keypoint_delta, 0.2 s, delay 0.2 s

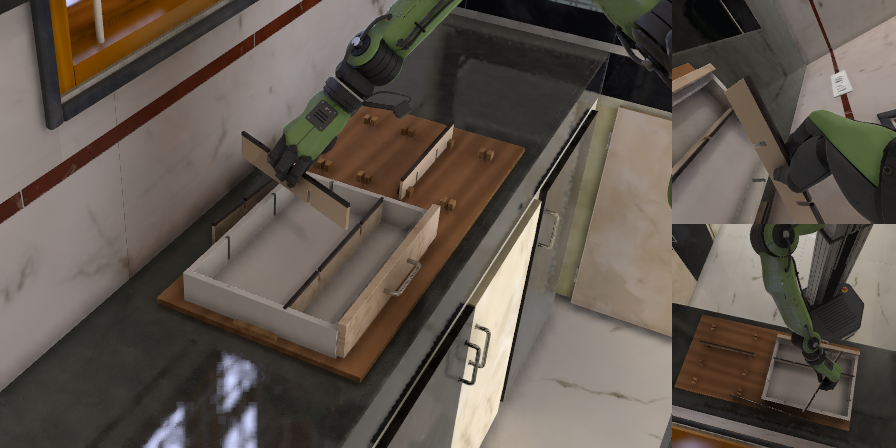R -22 817 1293, -35 91 23, -54 1 -84, 0, tips 16 39 123, 20 55 126, 4 51 125, -13 48 121. Base. Camera 1017, 3 57 82, 100 -5 0

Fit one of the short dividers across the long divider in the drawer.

R509483481484502473494501469t504531484i499477489m500490495r501497498 B500500500
